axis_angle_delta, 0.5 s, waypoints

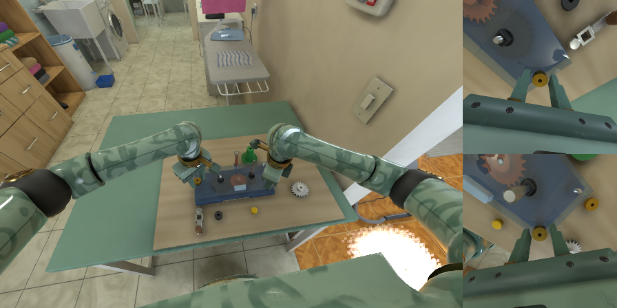R 401 -200 82, 1 0 -100, 79 -62 1, 33. L 449 48 82, -1 1 -100, -60 80 1, 33. Base. Head -10 51. Camera 130 -14 602, 62 -11 -78, -18 -98 0

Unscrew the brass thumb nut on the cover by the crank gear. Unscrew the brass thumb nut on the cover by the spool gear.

right position: 0.0 0.0 0.0; rotation: 0.02 0.00 -1.00 62.4
left position: -0.1 0.0 0.0; rotation: -0.02 0.01 -1.00 62.2
base: 0.0 0.0 0.0
head: -0.1 0.0
